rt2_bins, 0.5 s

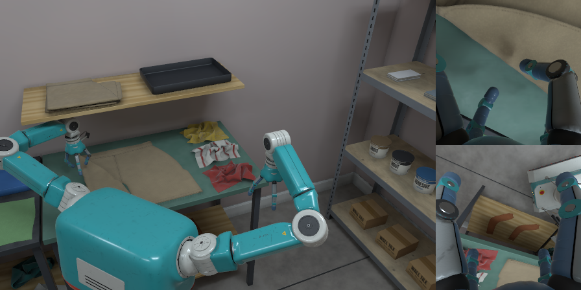R 390 -353 1009, 0 1 -100, -48 88 1, 126, tips 0 -73 123, 72 0 123, 0 72 123, -72 0 123. L 339 549 854, 1 -1 -100, 76 -65 1, 40, tips 0 27 123, 96 0 108, 0 -27 123, -93 0 111. Base. Camera -567 -647 1858, 74 39 -55, 47 -88 0

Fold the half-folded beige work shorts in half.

0 128 128 128 128 128 128 0 128 128 128 128 128 128 128 128 128 128 128 128 138 140 128 128 128 128 173 128 128 128 128 128 128 128 128 128 128 128 128 128 128 128
